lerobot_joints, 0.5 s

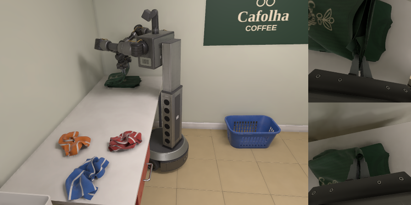R joints 100 6 -128 84 -68 6 48, 573 -175 962, 8 -25 -96, -88 -48 5, 6. L joints 94 10 -113 106 -53 -8 -58, 471 12 961, 8 -25 -96, -88 -47 5, 6. Torso joints 825. Base. Camera -1051 1621 1723, 51 -72 -46, -83 -56 -4
{"right_j1.pos": 100.4, "right_j2.pos": 5.9, "right_j3.pos": -127.6, "right_j4.pos": 84.2, "right_j5.pos": -68.0, "right_j6.pos": 6.2, "right_j7.pos": 47.7, "right_grip.pos": 6, "left_j1.pos": 94.1, "left_j2.pos": 10.5, "left_j3.pos": -112.6, "left_j4.pos": 106.1, "left_j5.pos": -53.4, "left_j6.pos": -7.6, "left_j7.pos": -58.0, "left_grip.pos": 6, "t1.pos": 824.9, "forward.pos": 0.0, "left.pos": 0.0, "turn_left.pos": 0.0}

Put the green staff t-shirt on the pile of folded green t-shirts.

{"right_j1.pos": 99.9, "right_j2.pos": 6.0, "right_j3.pos": -127.7, "right_j4.pos": 84.5, "right_j5.pos": -68.1, "right_j6.pos": 6.2, "right_j7.pos": 47.8, "right_grip.pos": 7, "left_j1.pos": 93.2, "left_j2.pos": 10.8, "left_j3.pos": -112.5, "left_j4.pos": 106.4, "left_j5.pos": -52.7, "left_j6.pos": -7.9, "left_j7.pos": -58.2, "left_grip.pos": 4, "t1.pos": 824.9, "forward.pos": 0.0, "left.pos": 0.0, "turn_left.pos": 0.0}
